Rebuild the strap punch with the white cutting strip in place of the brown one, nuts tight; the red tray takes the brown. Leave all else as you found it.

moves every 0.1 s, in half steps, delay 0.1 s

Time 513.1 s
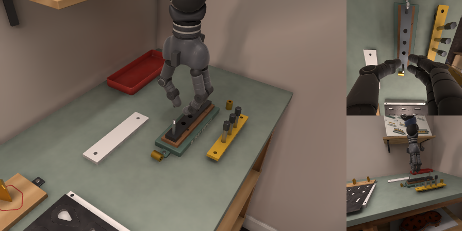C538 R512610400502600498585498447015t500481676i515519677m485519677e617502380

R517558524
R504554502
R498538496
R498520496
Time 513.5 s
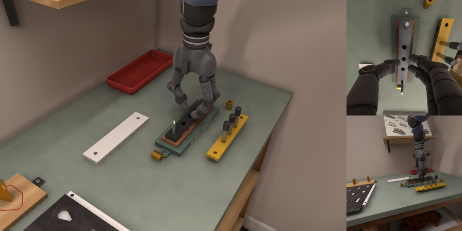C538 R517621407502600498585498447019t500479677i515520678m485520678e620507385

R500506496
hold
hold
Rt500505500i500494500m500495500
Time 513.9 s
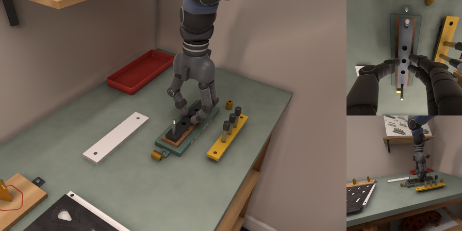C538 R517624407501600499585498447019t500479677i515520678m485520678e620509386

Ri500499500
Rm500495500
Rt500506499m500494499
Rt500505500m500494500
